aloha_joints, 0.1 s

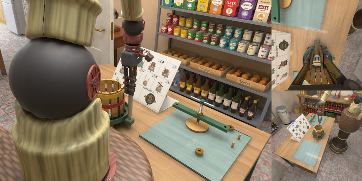R joints -24 25 31 92 0 32 -71, 545 234 214, 0 0 -100, -100 -8 0, 18. Torso joints 396. Base. Camera -144 -268 678, 72 50 -48, 59 -81 4
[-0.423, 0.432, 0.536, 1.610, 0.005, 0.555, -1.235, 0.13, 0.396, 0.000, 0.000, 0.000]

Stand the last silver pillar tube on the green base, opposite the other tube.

[-0.422, 0.458, 0.551, 1.601, 0.004, 0.519, -1.234, 0.07, 0.396, 0.000, 0.000, 0.000]
